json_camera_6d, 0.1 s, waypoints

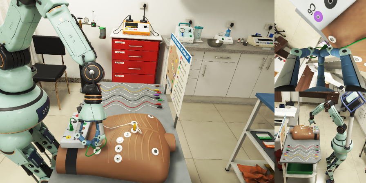R -156 188 637, -3 100 4, 96 1 29, 0, tips 0 -7 133, 7 4 130, -6 7 134. Base. Camera 631, 6 -86 -50
{"arm": {"position": [-0.156, 0.188, 0.637], "rotation": [-0.290, -0.042, 0.956, 0.957, 0.014, 0.291], "gripper": 0.000, "thumb": [0.000, -0.007, 0.133], "index": [0.007, 0.004, 0.130], "middle": [-0.006, 0.007, 0.134]}, "base": [0.000, 0.000, 0.000]}

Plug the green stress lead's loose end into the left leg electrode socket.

{"arm": {"position": [-0.158, 0.190, 0.641], "rotation": [-0.272, -0.042, 0.962, 0.962, -0.003, 0.272], "gripper": 0.000, "thumb": [0.000, 0.000, 0.128], "index": [0.002, 0.002, 0.127], "middle": [0.002, -0.001, 0.126]}, "base": [0.000, 0.001, -0.001]}
